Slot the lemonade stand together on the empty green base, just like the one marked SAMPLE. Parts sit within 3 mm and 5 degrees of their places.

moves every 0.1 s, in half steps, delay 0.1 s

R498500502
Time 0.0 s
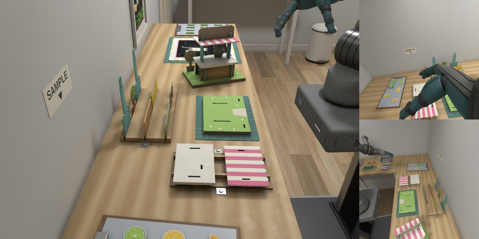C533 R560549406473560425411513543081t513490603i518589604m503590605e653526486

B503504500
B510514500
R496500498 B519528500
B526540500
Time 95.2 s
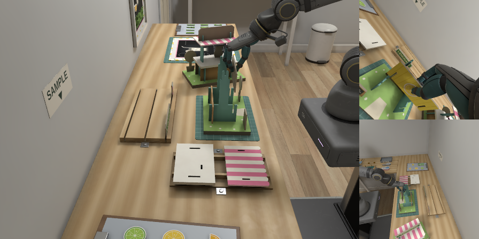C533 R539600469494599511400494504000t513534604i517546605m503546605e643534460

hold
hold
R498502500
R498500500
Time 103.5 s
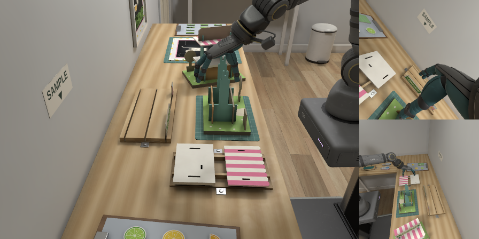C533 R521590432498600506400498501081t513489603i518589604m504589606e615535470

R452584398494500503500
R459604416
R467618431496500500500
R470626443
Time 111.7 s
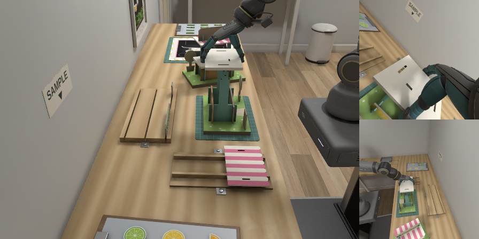C533 R529588464499600496400499500081t513485601i518596600m504592604e632533462

R509530529
R503520512
hold
hold
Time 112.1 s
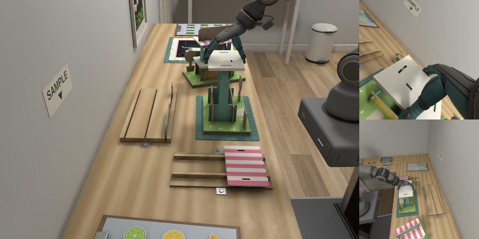C533 R531592469499600495400499500081t513485601i518596600m504592604e634533462

hold
hold
hold
R498500500
hold
hold
R498500500
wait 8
R498500502502500500500i501495502m500493501
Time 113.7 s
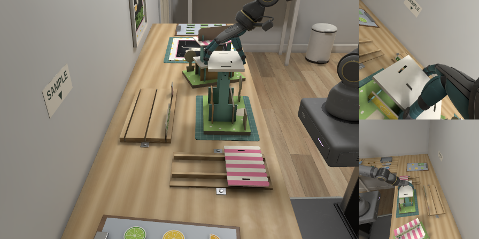C533 R531593469499600495400499500081t513485601i518596600m504592604e634533462

R498502502504500500500
R498502502506500499500
R500504502
R500504502504500500500
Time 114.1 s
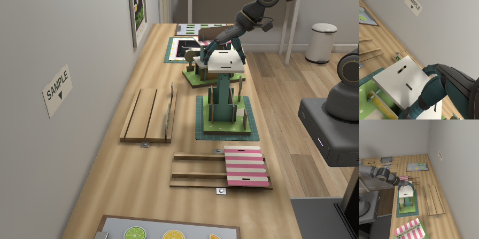C533 R531593469499600497400499500081t513485601i519595600m504592604e633533462

R500504502
R498504500
R498506500
R498506500
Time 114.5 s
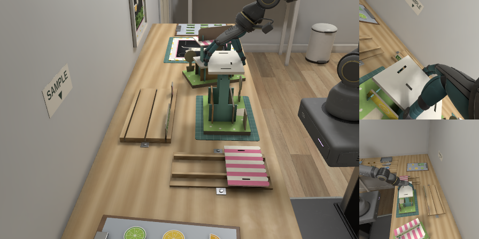C533 R531594469499600499400499500081t513485601i519595600m504592604e634533462

R500506502
R500504502
Ri499495502
hold
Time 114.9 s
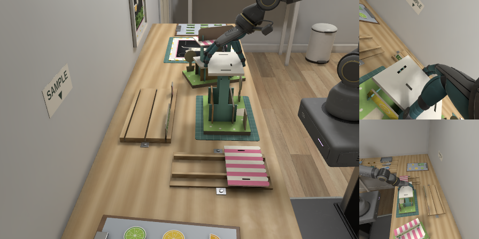C533 R531595469499600499400499500081t513485601i519595600m504592604e633533462

hold
R498512500
R498526500
R498540500498500500500
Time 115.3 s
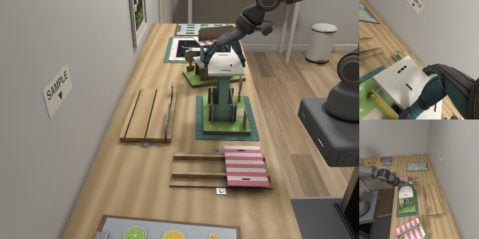C533 R531596469499600499400499500081t513485601i518595600m504592604e633533462

R500548502
R500552502
R500554502498500500500
R498554500
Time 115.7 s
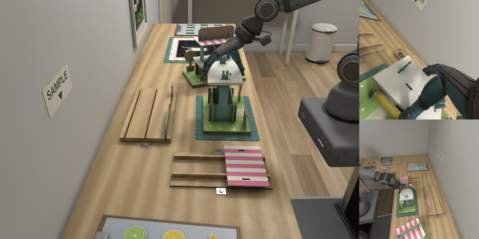C533 R531604469499600498400499500081t513484601i518595600m504592604e632533464

R500554500498500500500
R500554500
R500554500498500500500
R498554500
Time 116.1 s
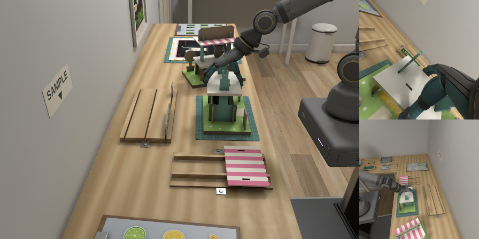C533 R531612469499600497400499500081t513484601i518595600m504592604e629533467

R498552500
R500542500
R500530500
hold
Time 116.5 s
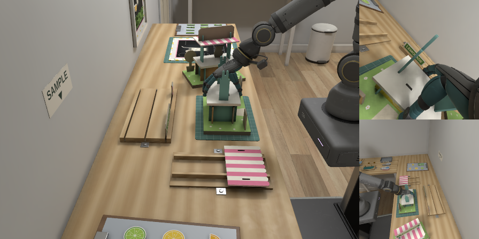C533 R531620469499600497400499500081t513484601i518595600m504592604e624533471

hold
R500502502
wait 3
Rt500502500i500497501m500497500
Rt499500500i500500501m500500501
Rt500499499i500501499m500501499
Rt500498499i500501499m500502499
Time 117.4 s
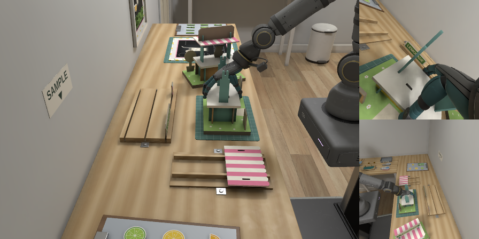C533 R531622469499600497400499500081t513484600i518597600m504593604e623533472

Rt499498499i500502498m500502498
Rt500497499i500503498m500503498
Rt500493495i500508494m500510493
Rt500494496i500506496m500509494
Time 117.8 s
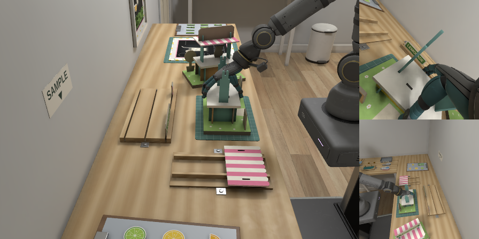C533 R531622469499600497400499500081t513481599i518599598m504596602e623533472

Rt499496497i500503498
Rt500499499i500499501
R498490502
R498474502
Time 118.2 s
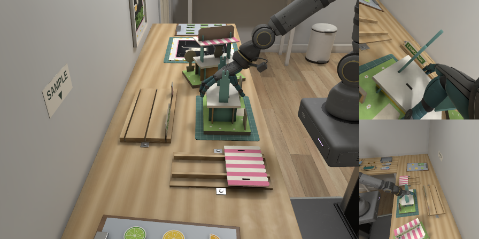C533 R531622469499600497400499500081t512476595i518603595m503604597e623533472

R496448504
R497424506
R489402511498500500500t500505503i500496503m500494504
R479388516t500511507i500490507m500488508
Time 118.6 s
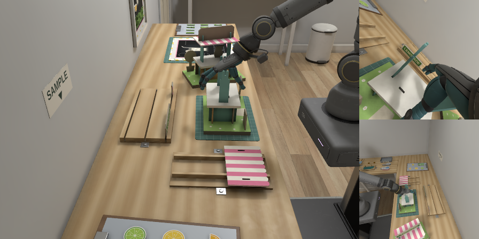C533 R531614470499600497400499501081t513476595i518602596m503604597e626533469

R470380523498500498500t500511507i500489507m500488508
R461378530498502498500i500488506m500487505
R446394544t500507503i500487504m500487502
R427422557498504500500t500510503i500489503m500487501
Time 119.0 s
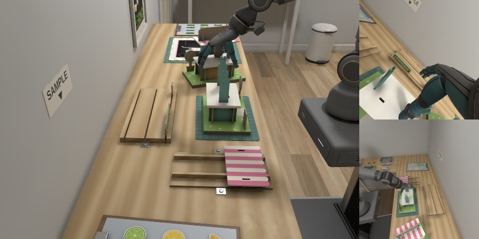C533 R526594473499600495400499501081t513486602i518590603m504589605e629533467

R412464569t500513502m500488500
R405508574496504500500i500491500m500488500e411528593
R405542574t500509500i500488500m500488500
R407566572496504500500t500510500i500489500m500488500
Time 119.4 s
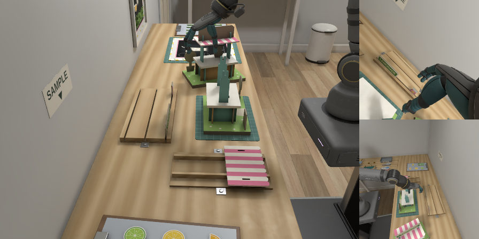C533 R513589484500600494400500502064t513499605i518577605m504574605e618534478

R414580567t500511500i500488500m500488500
R420592560498502500500t500511500i500488500m500488500
R429598553498502500500t500510500i500488500m500495500
R436604547t500510500i500495500m500495500
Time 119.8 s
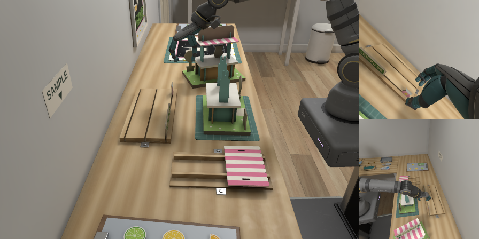C533 R499601495500600492400501504037t513511605i518563605m504560605e604543491

R449596537t500510500i500495500m500497500
R461582530t500501500
R476556518t501505499i499493499m500496499
R487532511500502502500t500503500i500499500m500499500
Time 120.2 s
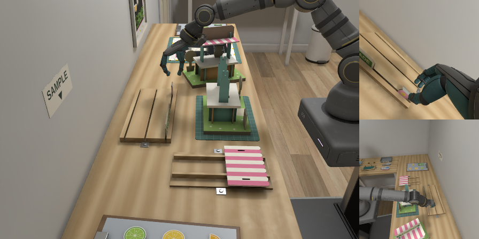C533 R491616501500600491400501505025t513519605i518556605m504556605e594552496

Rt500505499i500498499
Rt500501500i500502500
R500500500500500500500t500501500
hold
hold
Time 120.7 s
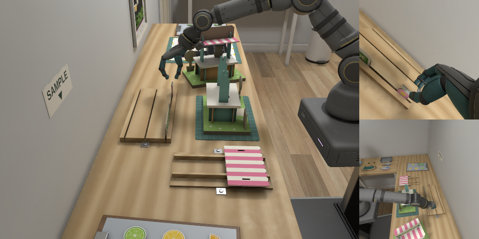C533 R490619502500600491400500505020t513523604i518556605m504555605e592554497

R500520496
R499540494t500502500i500499500m500498500
R501560494i500499500m500499500
R501562494t500506498i500497499m500498499
R502546498t500502500i500497500m500499500
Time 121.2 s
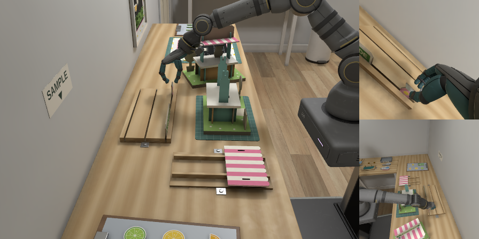C533 R490624501500600491400500505018t513524604i517555605m504554605e591556498

Rt500503500i500499500m500499500
Rt500505499i500498500m500498500
Rt500502500i500498500m500497500
R500500500t500502500i500497500m500495500
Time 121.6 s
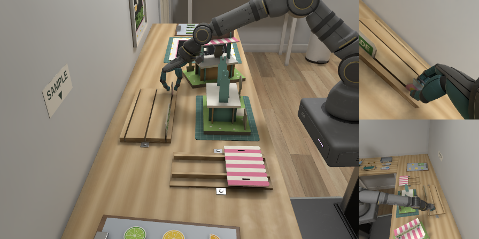C533 R490630501500600491400500505012t513528604i517553605m504553605e590557498

Ri500497501
Rt500502501i500497501m500495500
R498500500i500496500m500495500
Rt500503501i500494500m500495500
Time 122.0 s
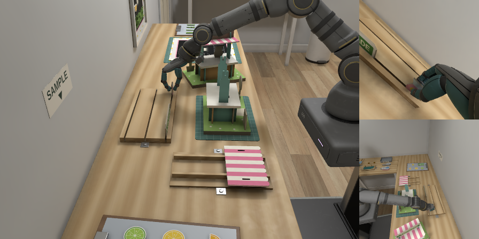C533 R490630501500600491400500505006t513530604i517550606m504548605e590557498

Rt500505500i500494500m500495500
R500500500t500501500m500499500
Rt500506498i500498499m500499499
Rt501510496i500496497m500497498
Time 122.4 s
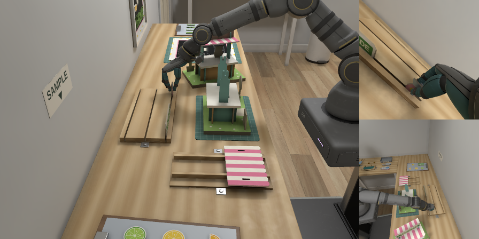C533 R490630501500600491400500505001t513531605i518545606m504545606e590557498

Rt501513495i500495497m500496498
Rt501511496m500496498
R500500500t501512496i499493497m500494497
Rt501511496
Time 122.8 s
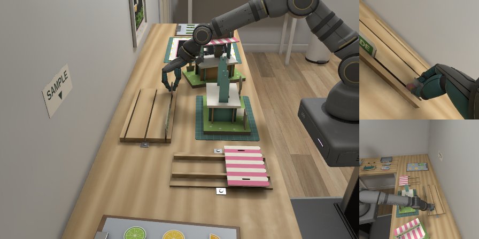C533 R490630501500600492400500505000t513533604i518545605m503545606e590557498

R500502500
hold
R500502500
hold
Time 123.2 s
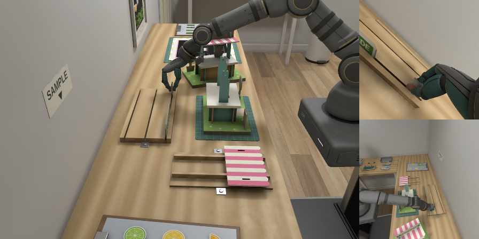C533 R490630501500600492400500505000t513533604i517545605m503544605e590557498

R500500500
R500490500
R500478500
R500466500
R500464500
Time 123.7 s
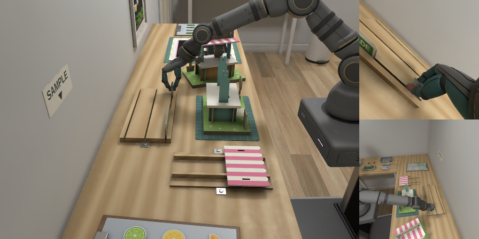C533 R490629501500600491400500505000t513533604i517545605m503544605e590557498

R500472500
hold
hold
hold
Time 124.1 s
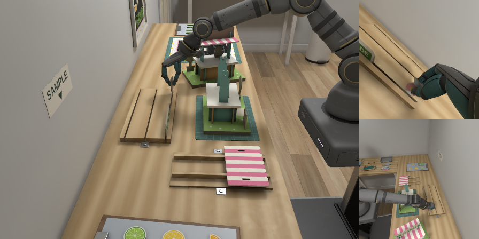C533 R490625501500600492400500505000t513533604i517545605m503544605e591555497

hold
R511488493500500498500
R524474482499498494500
R547452463499496488500
R565436447498496484500
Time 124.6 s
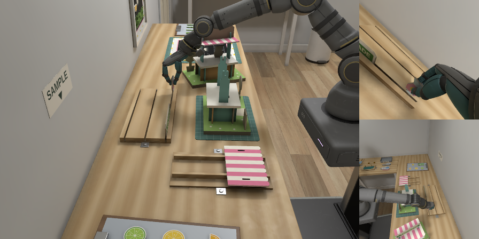C533 R491623500501600491400501505000t513533604i517545605m503544605e592554497

R582432434500496480500
R593432424500494478500
R600440418499494474500t500512496
R604446417499494474500
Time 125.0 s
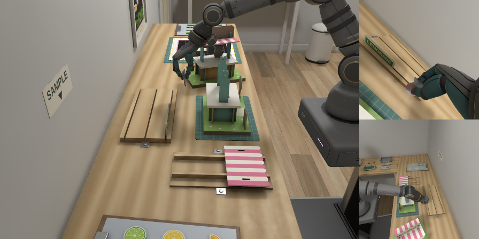C533 R503613490510599491401510503000t513533604i517545605m503544605e600545491

R606452415499494472500
R606458415499494472500
R604478415499494472500
R597502420497494474500
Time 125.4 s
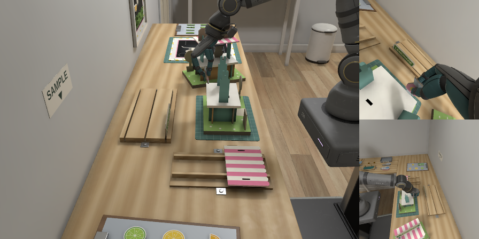C533 R520605476524597491403524499000t513533605i517545605m503544605e611537482

R573528441498494482500
R545542463499496488500
R521536484
hold
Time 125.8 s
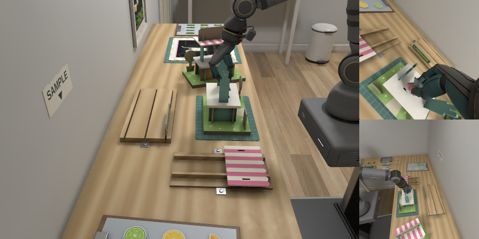C533 R533607465535593492406535496000t513533605i517545605m503544605e617535476

hold
hold
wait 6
R498504502
R496508502
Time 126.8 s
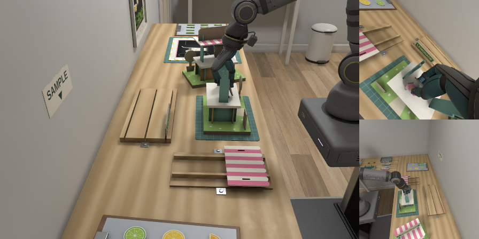C533 R534610464536593492407536496000t513533605i517545605m503544605e617535476

R492510503
R488508503
R486506501
R486506501
